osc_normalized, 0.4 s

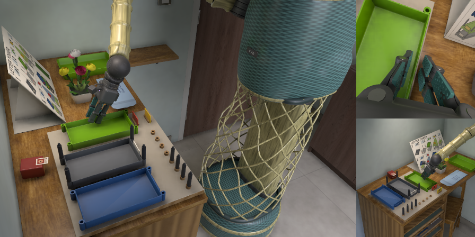R 829 -162 54, 46 -4 -88, -8 -100 0, 24. Base. Camera 1110 805 838, -46 -64 -62, -85 52 8

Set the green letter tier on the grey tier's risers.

[0.002, -0.005, 0.007, 0.000, 0.000, 0.000, 1.00, 0.000, 0.000, 0.000]
